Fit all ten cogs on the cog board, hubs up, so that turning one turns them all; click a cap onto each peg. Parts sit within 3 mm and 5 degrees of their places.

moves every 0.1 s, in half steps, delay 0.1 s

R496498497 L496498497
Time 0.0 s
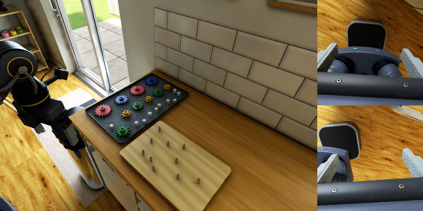C542 R424607336500600500594500465110e377580281 L338615385500600500594500465110e270580353

R496494497 L496494497
R498482498e500484500 L498482500e500484500
R498466500e500466500 L498466500e500466500
R496452499e500456500 L496452497e500454500
R496444497e504458503 L496446497e502458500
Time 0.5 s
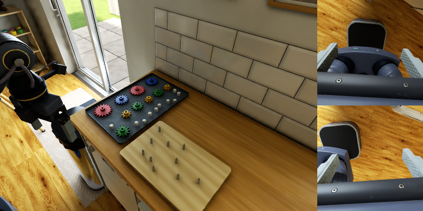C542 R424601336500600500594500465110e377574282 L338609385500600500594500465110e270574353

R498448498e504458503 L498448500e502458500
R498454500e502458500 L498456500e502458500
R496456499e500458500 L496456497e500458500
R496456497e498458500 L496458497e498458500
R496456497e498458500 L496458499e500458500
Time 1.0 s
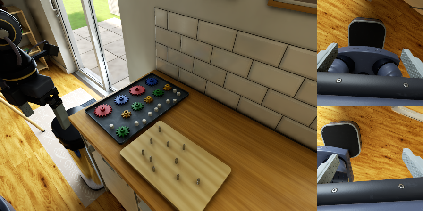C542 R424589336500600500594500465110e378565282 L338597385500600500594500465110e271565353

R496460499e498458498 L498460500e500458500
R498468500e495456495 L498468498e496456499
R498484498e495472495 L496484497e494472499
hold
hold
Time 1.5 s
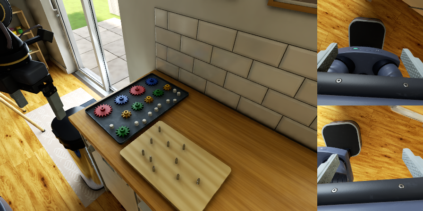C542 R424582336500600500594500465110e377555281 L337590385500600500594500465110e270554353

hold
L498498498
hold
B505497505
B515491514
B526484525
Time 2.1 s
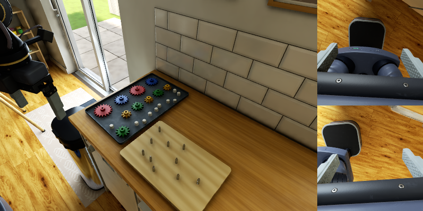C542 R424582336500600500594500465110e378555282 L337590385500600500594500465110e270555353

B536479535
B545475544
B551472549
R496498501 B556469554
B557468555
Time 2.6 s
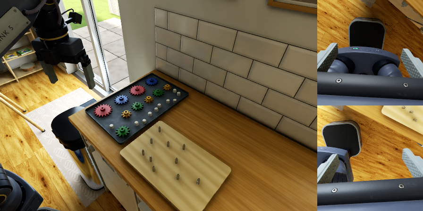C542 R436582372500600500598500480110e401555316 L343590407500600500598500480110e283555367

B555469553
B551472549
B544476542
B536480534
B526485525
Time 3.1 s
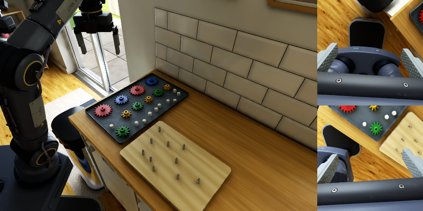C542 R443582413500600499600500497110e416555347 L346590433500600500600500497110e291555380

B513492514
hold
hold
hold
hold
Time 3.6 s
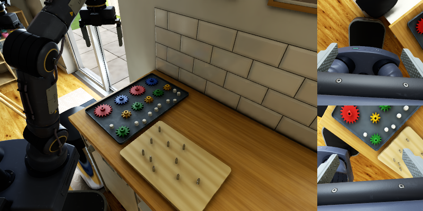C542 R443582424500600500600500502110e419555357 L345590439500600500600500502110e293555384

hold
hold
hold
R498512498500502500460
R502528500500506500460
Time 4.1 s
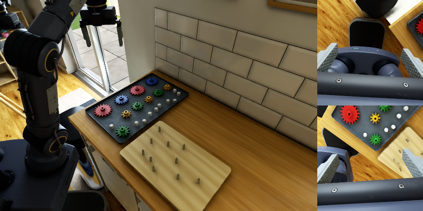C542 R443582425500600500600500502110e420555357 L345590439500600500600500502110e294555385

R506550503500510500460
R506566501500514500500
R508582501500520500500
R508592503502522498460
R510600504502526498460
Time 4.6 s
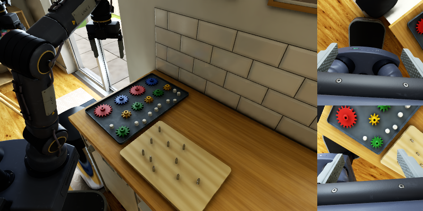C542 R445600426499600499599500488077e417555354 L345590439500600500600500502110e294555385

R508596503500528500466
R508598503500530500500
R508598503502530500500
R506598501502530498500
R504598501500532498500
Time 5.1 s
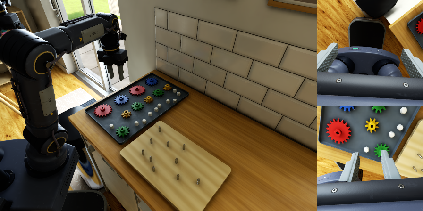C542 R448627428499600500593500463036e419555357 L345590439500600500600500502110e294555385

R504600501500532500500
R504602501502530500500
R502598500502526500500
R500596500500524498500
R500586500500520498500
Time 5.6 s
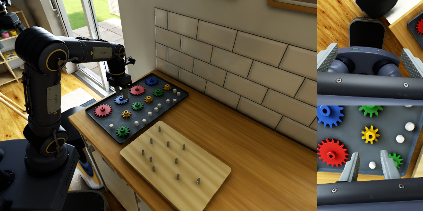C542 R449654428499600500580500439036e425557366 L345590439500600500600500502110e294555385

R500576498500516500500
R500554498502512500500
R498536498
R498516498500504498500
hold
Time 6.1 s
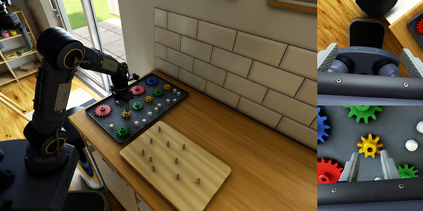C542 R450670429500600500572500431036e430560372 L345590439500600500600500501110e294555385

R498498500500500500500
hold
hold
R496498497
hold
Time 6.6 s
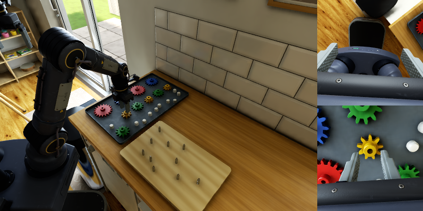C542 R449670429500600500572500430036e430560373 L345590439500600500600500502110e294555385

R498506498
R500520500
R500528500
R500526498
R498520498
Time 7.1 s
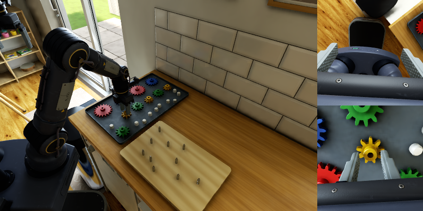C542 R450675429500600499572500430036e432562376 L345590439500600500600500502110e294555385

R498508498
R498502498
hold
R498498498500500500464
R498498500
hold
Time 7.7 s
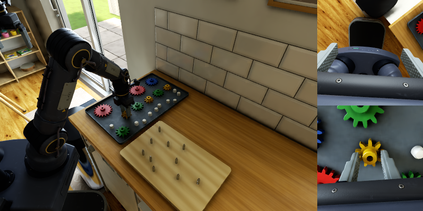C542 R450677429500600500572500430036e433562376 L345590439500600500600500502110e294555385

hold
hold
hold
R498490498
R498478498
R499462496
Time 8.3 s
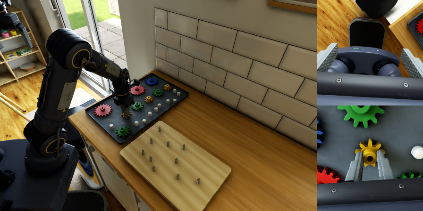C542 R450676429500600499572500430023e432562376 L345590439500600500600500502110e294555385

R501448492
R504446487
R505456481
R505472483
hold
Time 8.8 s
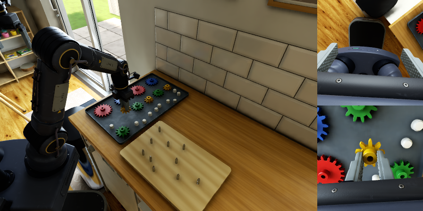C542 R451664426500600500572500430023e427558368 L345590439500600500600500502110e294555385

hold
hold
hold
hold
R497496495
hold
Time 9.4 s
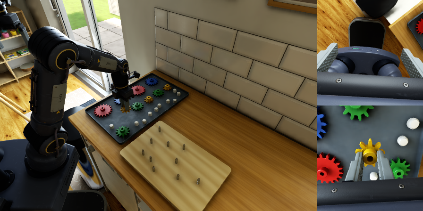C542 R451664426500600500572500430023e427558368 L345590439500600500600500502110e294555385

hold
hold
R504482488
R510468475
R520464453
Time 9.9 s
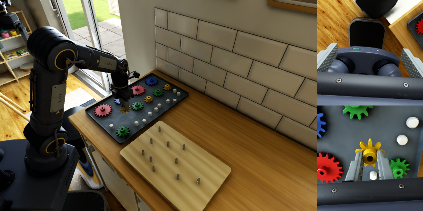C542 R451663425500600499572500430023e426558367 L345590439500600500600500502110e294555385

R530472432
R538480415
R544488408
R544494406
R544496404
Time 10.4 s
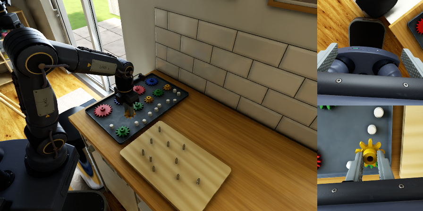C542 R461656405500600500572500430023e416554356 L345590439500600500600500501110e294555385

R544498404
R545498402
R544498406
R546498404
R544500406
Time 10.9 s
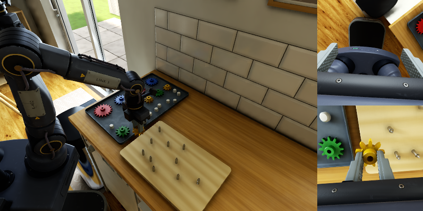C542 R474656380500600500572500430023e414554356 L345590439500600500600500502110e294555385

R542502408
R536506419
R532512432
R519518461
R505522485
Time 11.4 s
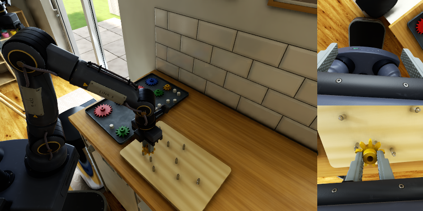C542 R484658359500600500572500430023e420555360 L345590439500600500600500502110e294555385

R498514498
R496504499
hold
hold
hold
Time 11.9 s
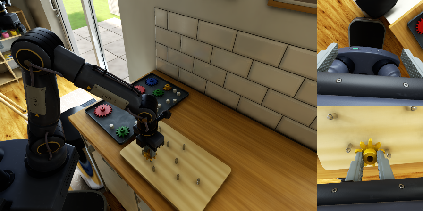C542 R484661359500600500572500430023e421556361 L345590439500600500600500502110e294555385

hold
hold
R498500500
hold
R498498500
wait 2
R498506498
R498516498
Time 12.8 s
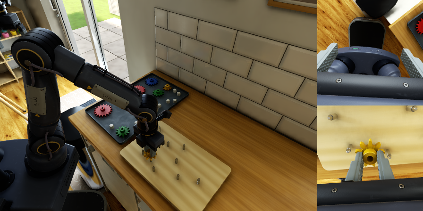C542 R485661359500600500572500430023e422556361 L345590439500600500600500502110e294555385

R498520498
R498518500
R496516499
R496516497
hold
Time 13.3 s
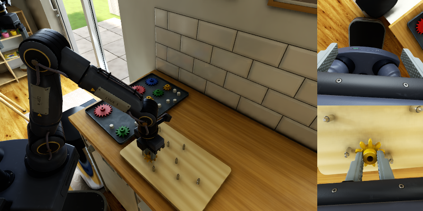C542 R484666359500600500572500430023e425557363 L345590439500600500600500501110e294555385

hold
hold
R498508500
R498518500
R498522498
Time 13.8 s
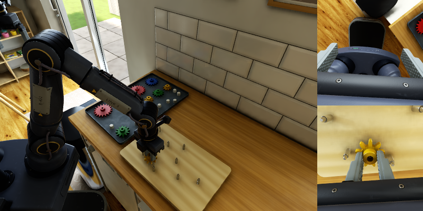C542 R484669359500600500572500430023e426557364 L345590439500600500600500502110e294555385

R498520498
R498512498
hold
hold
R498498500500500500514
R498498500500500500513
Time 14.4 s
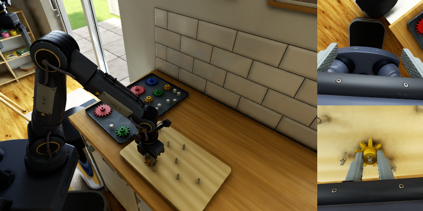C542 R484672359500600500572500430023e429559365 L345590439500600500600500502110e294555385

hold
hold
R498496498
R498484498
R500470502
